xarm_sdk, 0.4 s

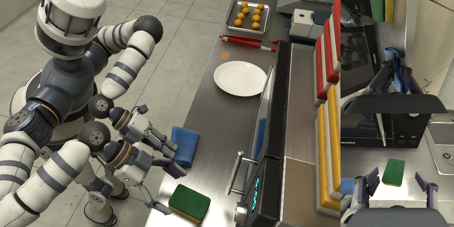R 477 -260 79, 77 0 -63, 1 -100 1, 90. L 420 -120 28, 84 0 -55, -55 0 -84, 9. Camera 571 -555 711, -21 63 -75, 95 31 0
right.set_servo_cartesian([477.3, -259.9, 79.0, 178.7, -50.8, 1.7])
right.set_gripper_position(636)
left.set_servo_cartesian([420.4, -119.7, 28.4, -123.0, 0.1, -90.2])
left.set_gripper_position(66)

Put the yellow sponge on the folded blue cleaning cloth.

right.set_servo_cartesian([477.5, -259.8, 79.2, 178.7, -50.8, 1.7])
left.set_servo_cartesian([428.7, -115.0, 58.3, -126.5, -6.0, -90.0])
left.set_gripper_position(1)
